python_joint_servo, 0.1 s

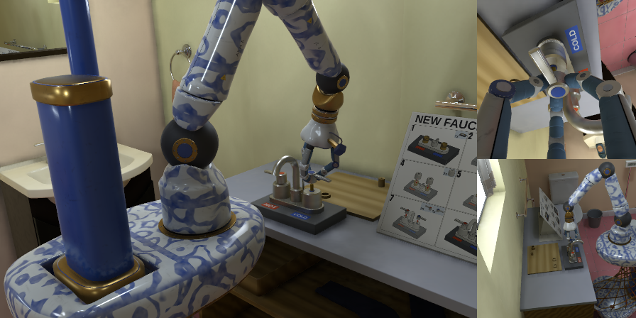R joints 48 20 39 126 4 42 -141, 407 -22 127, 0 26 -97, -60 77 21, 19, tips 0 -17 145, 16 10 146, -15 9 145. Torso joints 588. Base. Camera -497 -747 539, 64 70 -30, 72 -69 -7
arm.servo_j([0.841, 0.346, 0.676, 2.192, 0.063, 0.726, -2.456])
arm.gripper.move(0.019)
arm.move_thumb(0.000, -0.017, 0.145)
arm.move_index(0.016, 0.010, 0.146)
arm.move_middle(-0.015, 0.009, 0.145)
torso.move(0.588)
base.move(0.000, 0.000, 0.000)

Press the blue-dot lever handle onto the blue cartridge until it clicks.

arm.servo_j([0.840, 0.346, 0.674, 2.190, 0.064, 0.729, -2.453])
arm.gripper.move(0.027)
arm.move_thumb(0.000, 0.015, 0.124)
arm.move_index(-0.022, -0.012, 0.112)
arm.move_middle(0.023, -0.013, 0.111)
